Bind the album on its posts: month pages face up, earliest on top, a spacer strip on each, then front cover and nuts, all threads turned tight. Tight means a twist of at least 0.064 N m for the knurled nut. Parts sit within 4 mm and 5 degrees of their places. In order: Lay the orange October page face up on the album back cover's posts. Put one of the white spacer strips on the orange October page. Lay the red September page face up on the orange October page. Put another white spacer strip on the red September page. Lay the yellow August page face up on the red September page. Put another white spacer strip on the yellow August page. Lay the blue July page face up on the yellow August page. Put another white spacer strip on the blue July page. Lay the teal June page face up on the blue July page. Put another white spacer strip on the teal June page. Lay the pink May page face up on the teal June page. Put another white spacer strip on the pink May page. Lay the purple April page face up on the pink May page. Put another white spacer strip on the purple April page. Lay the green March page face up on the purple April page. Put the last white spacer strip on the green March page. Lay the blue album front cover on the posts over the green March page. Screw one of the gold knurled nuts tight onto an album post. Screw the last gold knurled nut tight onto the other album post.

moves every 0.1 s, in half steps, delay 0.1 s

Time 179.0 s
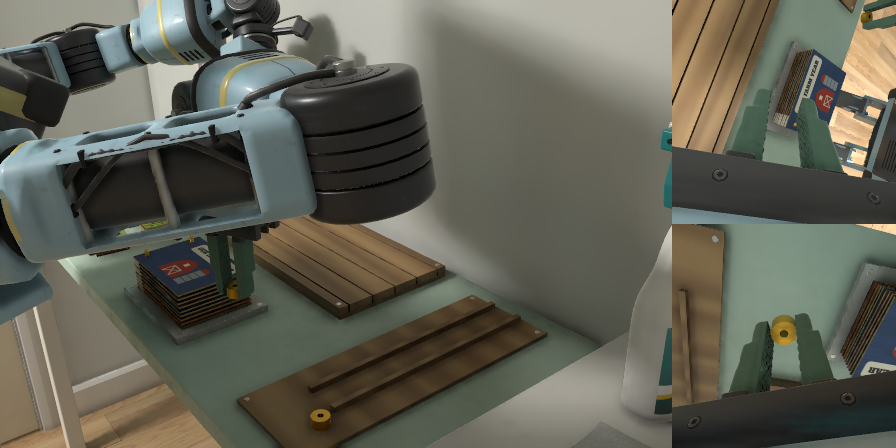C523 R466601442500600500411500546020e503536375 L471572514507577436438453437023e393552553

R462500588500468500500e488500605
R464498587502468499500e482498597
R464500587502470499500
R464500587503470501500
R464500587501470502500
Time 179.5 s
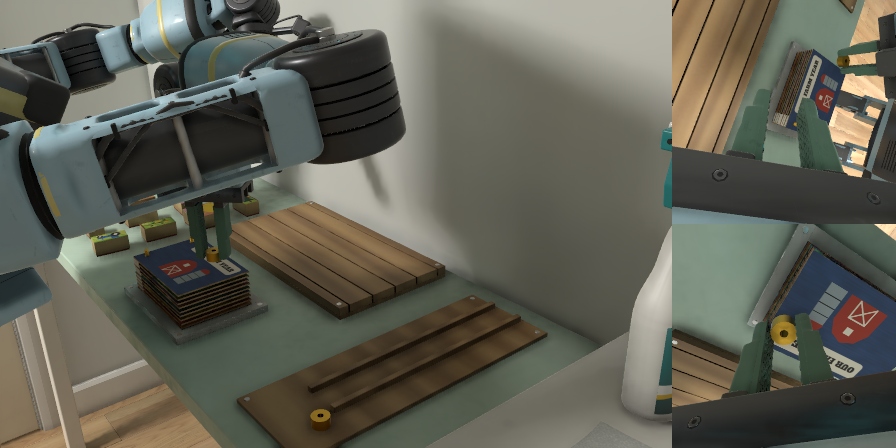C523 R456601466500600500402501518020e500535403 L471572514507577436438453437023e393552553

R465498586500472500500
R465502582502472499500
R466506576502474499500e456502571
R472510561500476500500e463504555
R480516537502476499500
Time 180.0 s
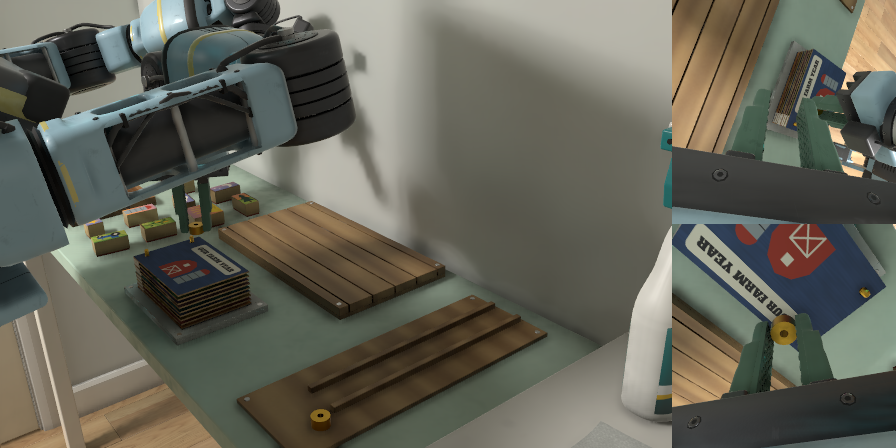C523 R446601489500600500400500490020e489538426 L471572514507577436438453437023e393552553

R490516518502482499500
R496510509
R496506505
R499502503500500500500
hold
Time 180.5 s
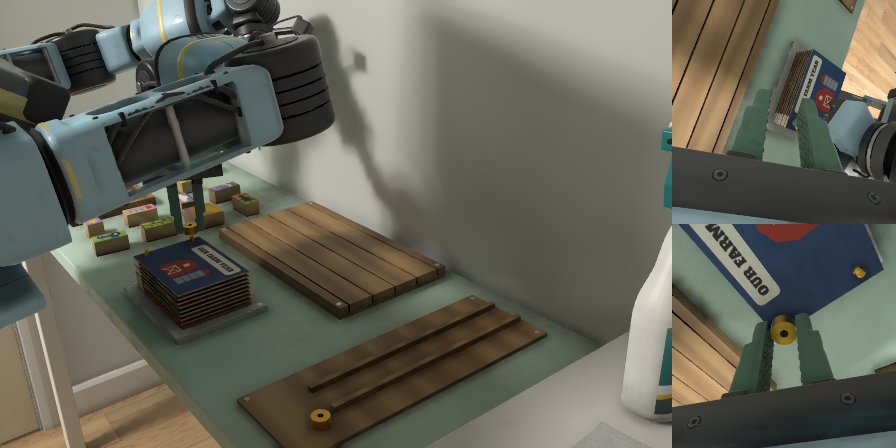C523 R442605495500600500403500478020e485540431 L471572513507577436438453437023e393552553

hold
hold
R499502498
R499506498
R499510498
R500512500
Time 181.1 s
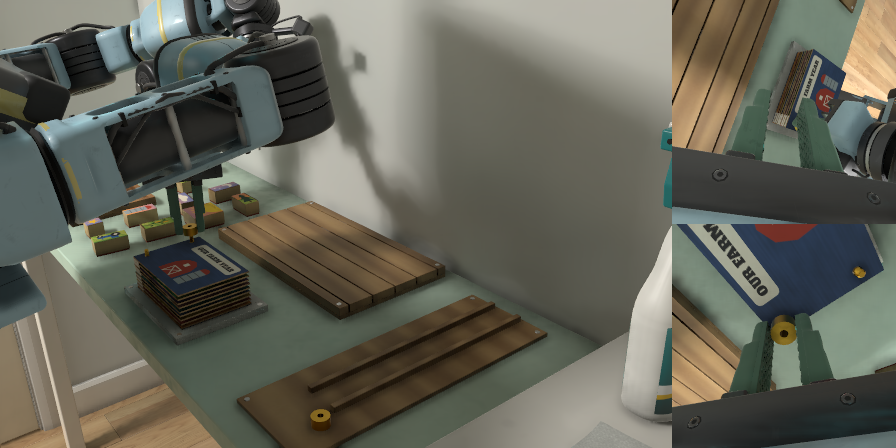C523 R442605495500600500403500478020e485540431 L470572514507577436438453437023e393552553

R500510500
R500506500
hold
hold
R500502500501548502500
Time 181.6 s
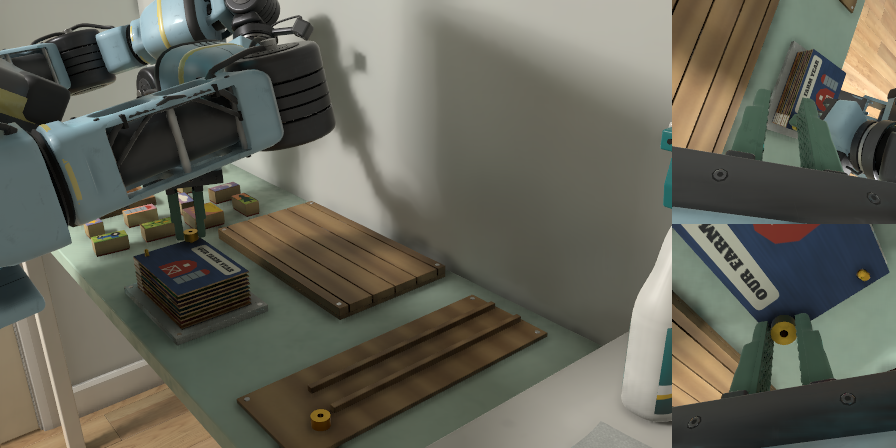C523 R442607495500600500403500478020e486542432 L470572514507577436438453437023e393552553

R500502500501598502500
R500502500500616500500
R500502500498616501500e497490502
R500502500501616502500
R500502500500616500500
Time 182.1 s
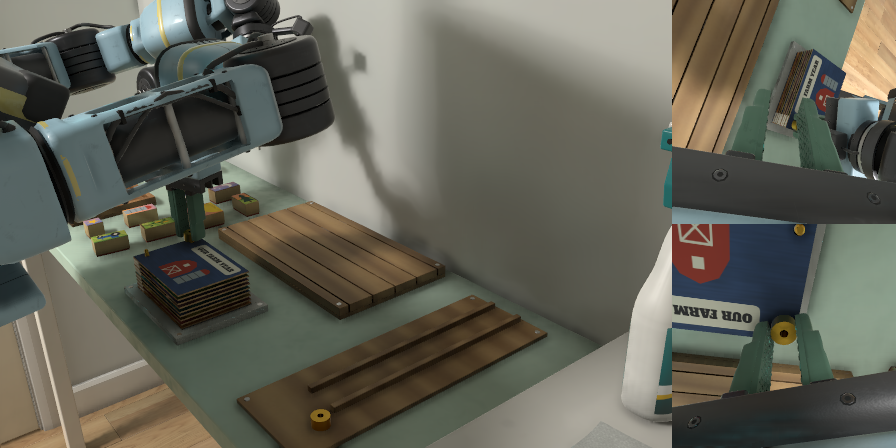C523 R442607495500600500423500564020e485540432 L471572514507577436438453437023e393552553

R500502500500616500500e497486502
R500502500501618502500
R500502500501618502500
R500502500500616500500e497486499
R500502500500616500500
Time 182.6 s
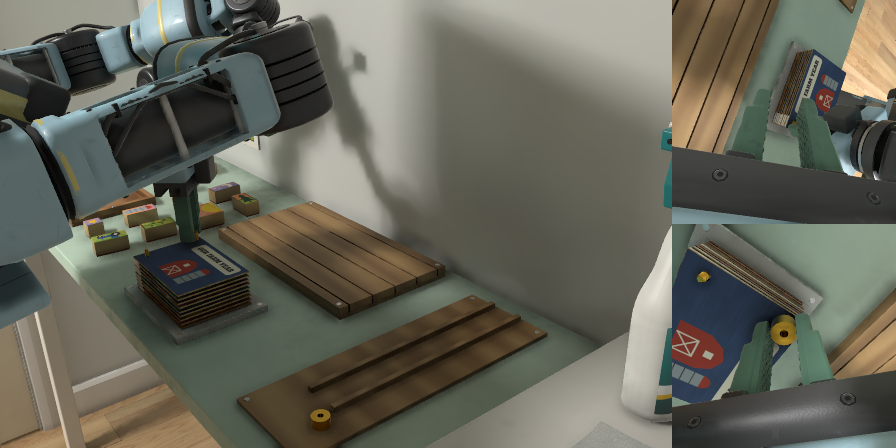C523 R442607495500600500522500597020e485537432 L470572514507577436438453437023e393552553

R500502500500618500500
R500502500501618502500e494480501 L500502500
R500502500501616502500
R500502500500616500500
R500502500500616500500
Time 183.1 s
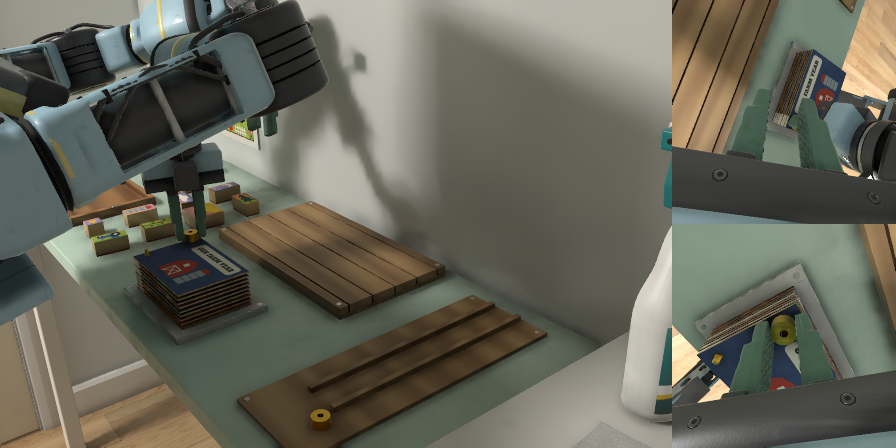C523 R442607495500600500597500523020e483533432 L470572513507577436438453437023e393552553

R500500500500616500500
R500500500499618503500e493478500
R500500500501616502500
R500500500500618500500
R500500500500616500500
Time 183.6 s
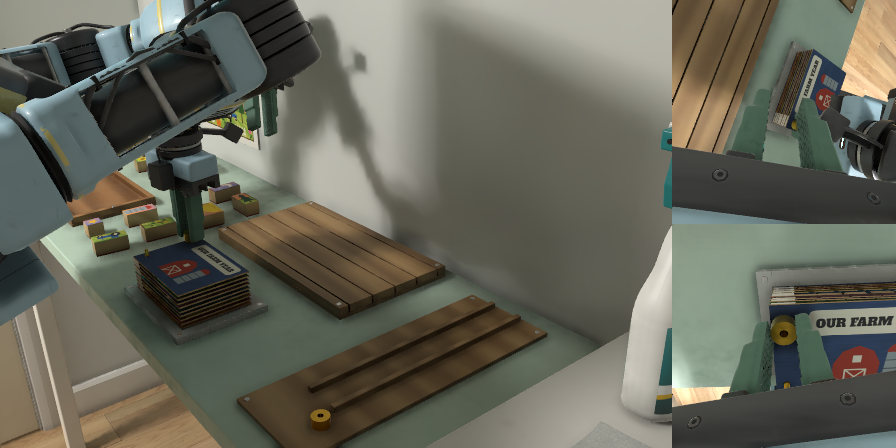C523 R442607495500600500564500424020e481528433 L470572513507577436438453437023e393552553

R500500500500616500500
R500500500501616502500e484474505
R500500500501610502500
R500500500500568500500
hold
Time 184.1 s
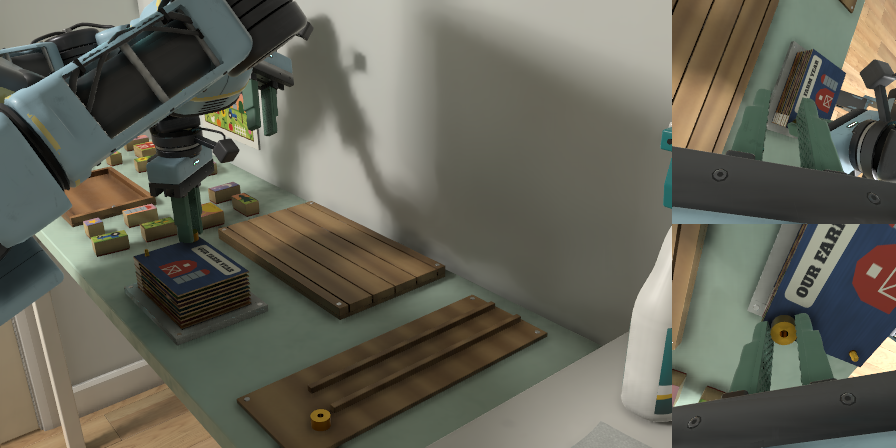C523 R442608495500600500467500406020e478521433 L470572513507577436438453437023e393552553

hold
hold
R500500500500452500510
R500500500500402500507
R500500500500384500500
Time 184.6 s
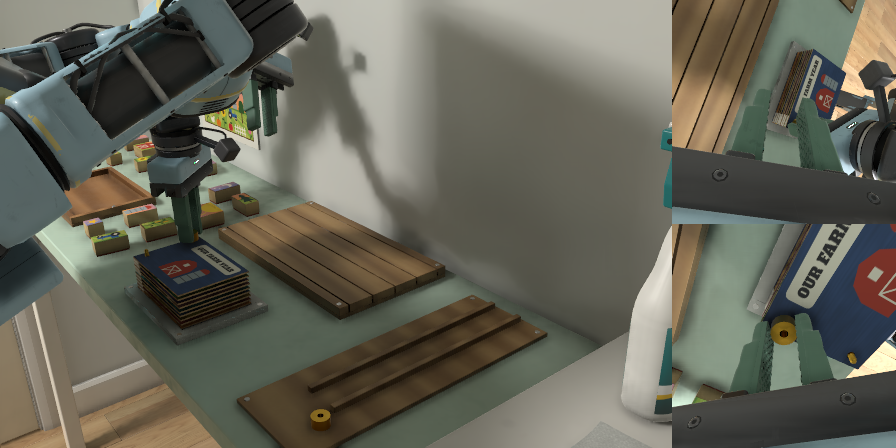C523 R442608495500600500487500401026e478522433 L470572514507577436438453437023e393552553

R500500500500384500500
R500500500499384498500e507518500
R500500500499382498500
R498500501500382500500
R500500500500384500500
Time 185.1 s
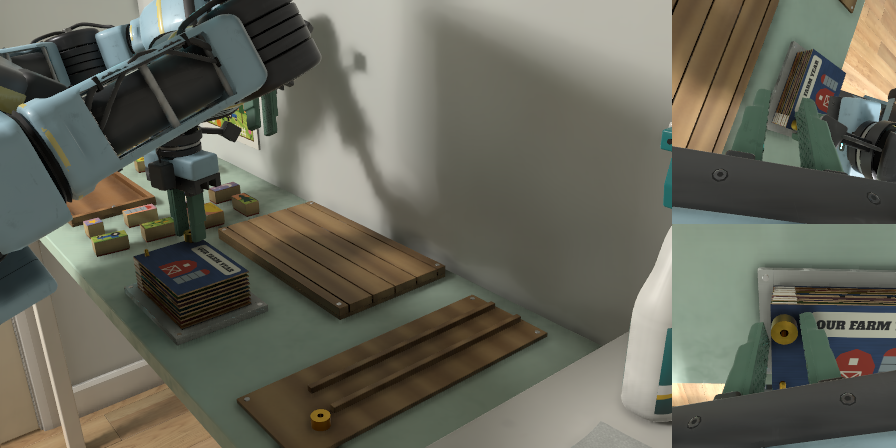C523 R442607495500600499583500444027e481528433 L470572513507577436438453437023e393552553

R502500499500384500500
R502500499502384499500e507512496
R500500500500382500500
R500500500500384500500
R500500500500384500500
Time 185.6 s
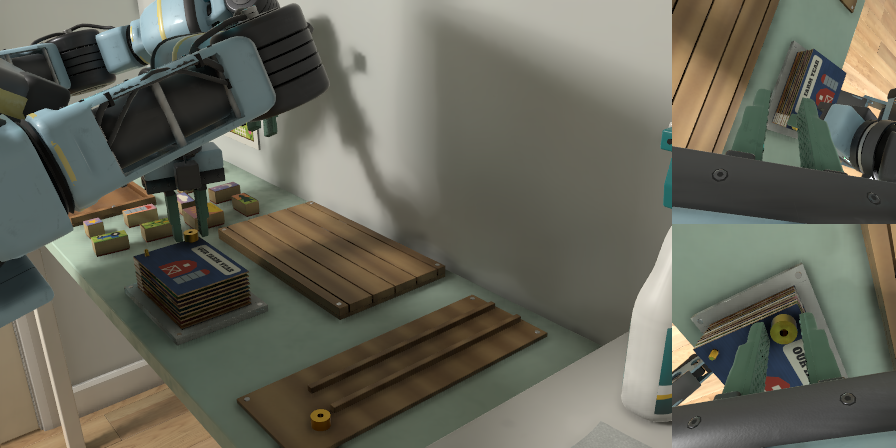C523 R442607495500600500587500549027e483533432 L470572514507577436438453437023e393552553

R500500500500382500500
R500500500502384499500e503510501
R500500500502384499500
R500502500499384498500
R500502500499384498500
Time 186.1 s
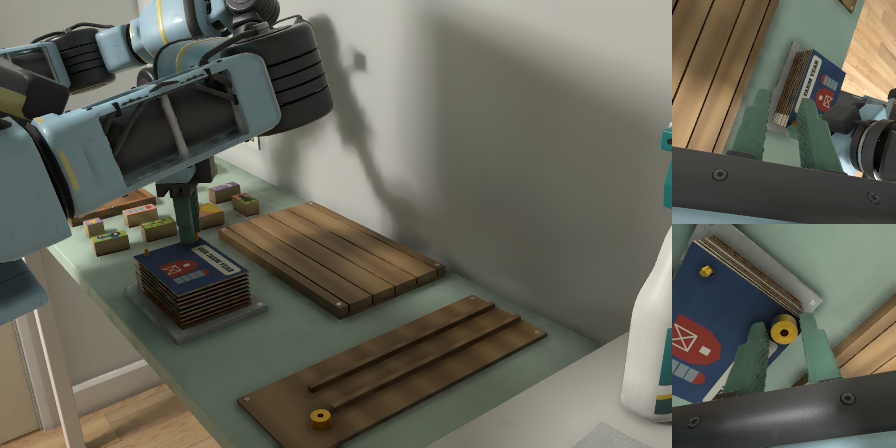C523 R442607495500600500494500600027e485538431 L470572513507577436438453437023e393552553

R498500501500384500500e502506499
R500500500500384500500
R502500499499382498500
R500500500499382498500
R500500500500384500500
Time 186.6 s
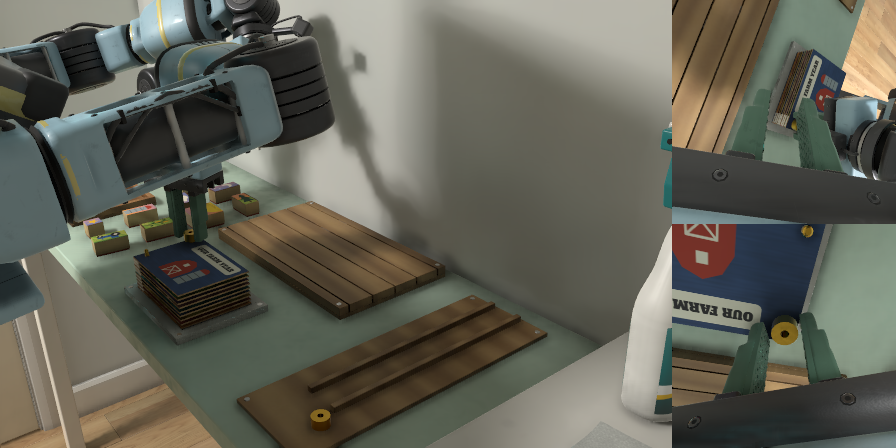C523 R442607495500600500408500540027e485541431 L471572513507577436438453437023e393552553

R500500500500390500500
R500500500500432500500
hold
hold
hold
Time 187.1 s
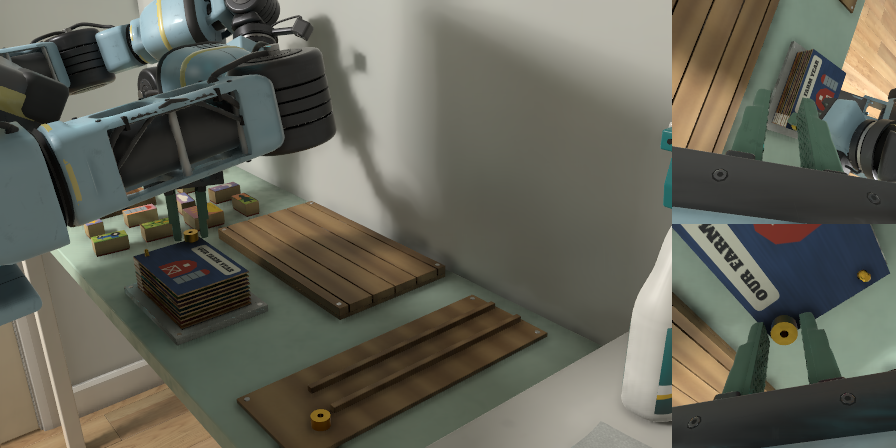C523 R442607495500600500403500477027e486543431 L470572513507577436438453437023e393552553

R500500500500500500496
hold
R500500500500500500496
R500500500500500500496
hold
R500500500500500500496
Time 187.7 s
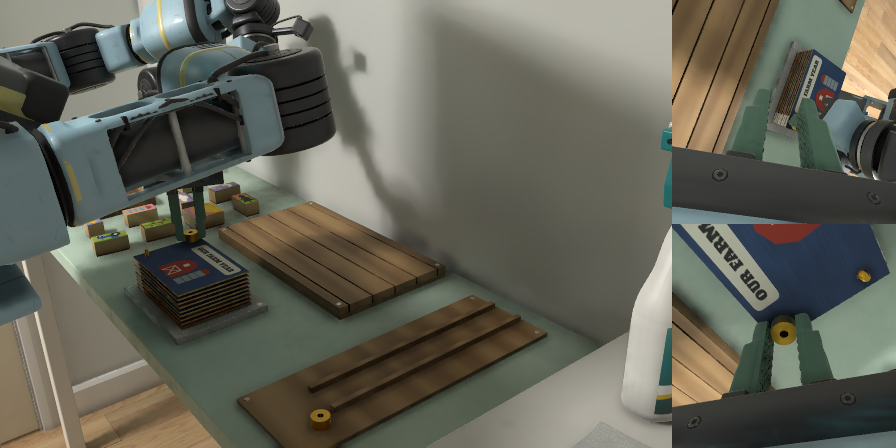C523 R442607495500600500403500477020e486543431 L470572513507577436438453437023e393552553

hold
hold
R500500500500526500500e498490501
R500500500500574500500
R500500500500606500500
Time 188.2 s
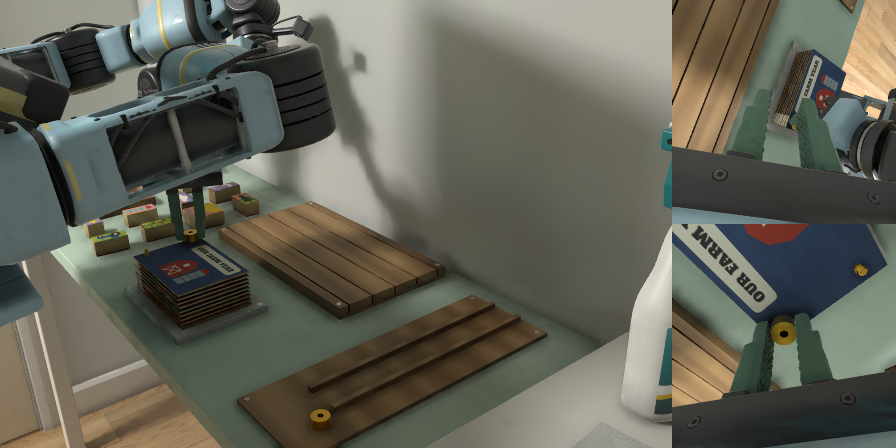C523 R442607495500600500400500493019e486542431 L470573513507577436438453437023e393552553

R500500500500614500506
R500500500500616500500e497488502
R500500500500618500500
R500500500501618502500
R500500500501616502500
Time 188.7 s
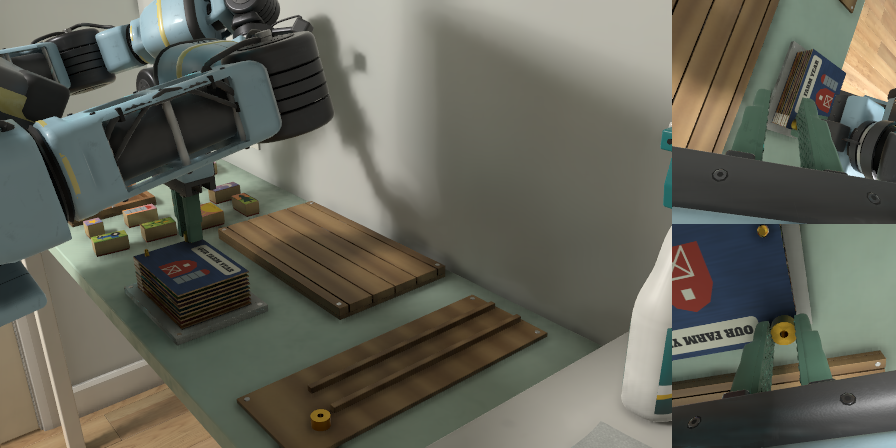C523 R442607495500600500448500585019e485539432 L470572513507577436438453437023e393552553

R500500500500618500500e497482502
R500500500500618500500
R500500500501616502500
R500500500501616502500
R500500500500616500500e496484500
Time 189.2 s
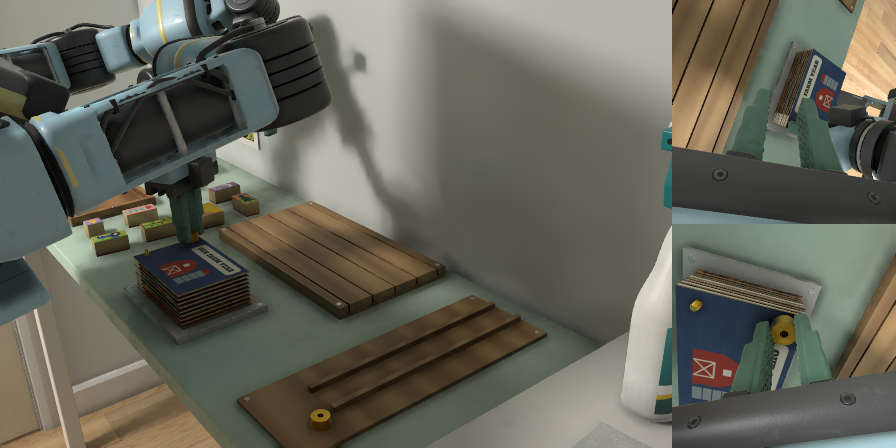C523 R442608495500600500553500585019e484536432 L470572513507577436438453437023e393552553

R500500500500616500500
R500500500500616500500
R500500500501618502500e492478502
R500500500501618502500
R500500500500618500500
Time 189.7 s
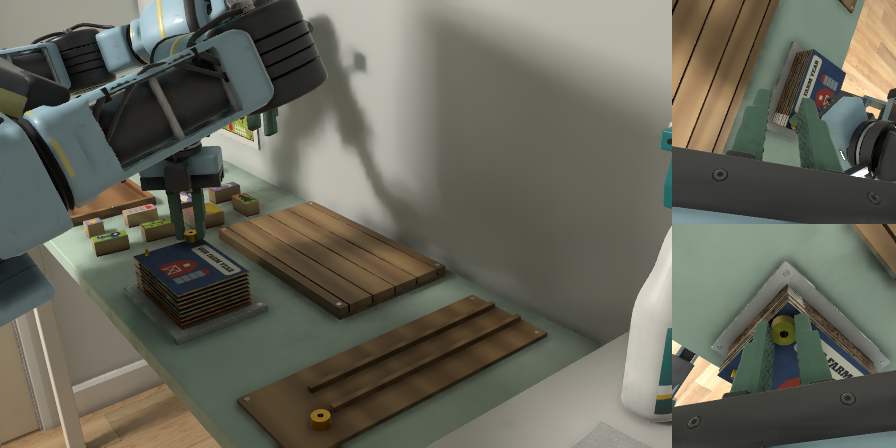C523 R442608495500600500599500490019e483532432 L471572513507577436438453437023e393552553

R500500500500616500500
R500500500501616502500
R500500500501616502500
R500500500501616502500e488474503
R498500501501616502500
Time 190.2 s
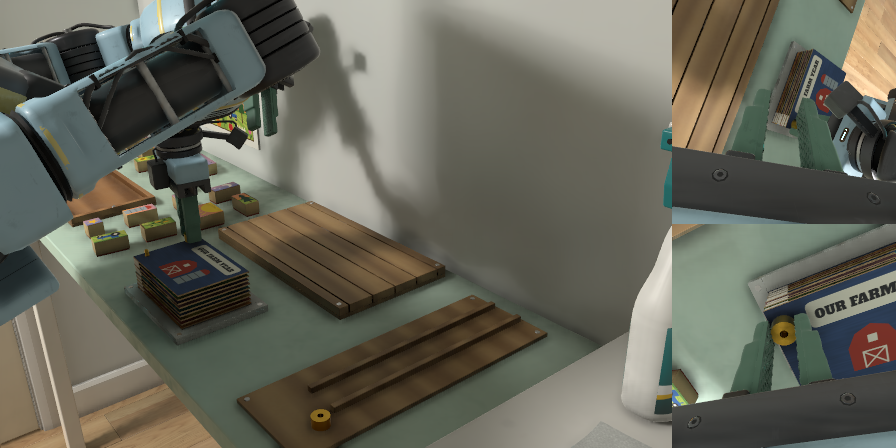C523 R443608495500600500536500407019e481527433 L470572513507577436438453437023e393552553

R498500501501618502500
R500500500501590502500
R500500500500544500500
hold
hold
